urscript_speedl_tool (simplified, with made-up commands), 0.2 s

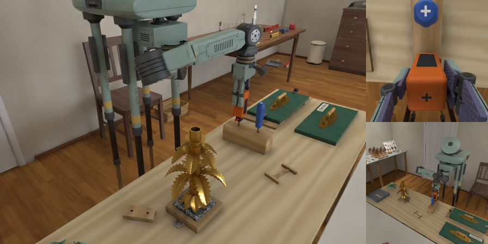R 226 417 942, 1 100 0, -63 1 -78, 50. Base. Camera 1367, 0 48 88, 100 1 0

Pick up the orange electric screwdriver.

speedl(in_tool([0.000, 0.000, 0.000, 0.00, 0.00, 0.00]), a=5)
rq_move(234)
set_base([0.000, 0.000, 0.00])
